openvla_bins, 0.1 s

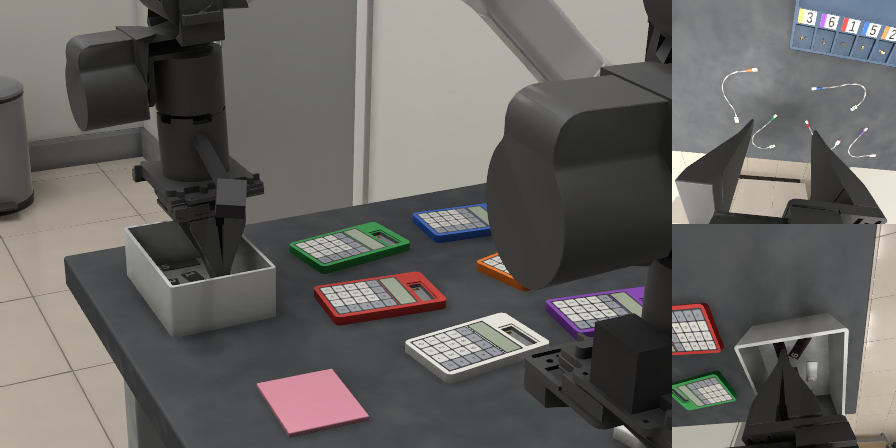R -96 52 938, 3 91 40, -90 20 -40, 0. L 195 134 514, 0 92 38, 39 35 -85, 75. Camera 434, 1 -92 -39

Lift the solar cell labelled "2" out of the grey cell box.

128 128 128 128 128 128 0 128 128 128 128 128 128 255
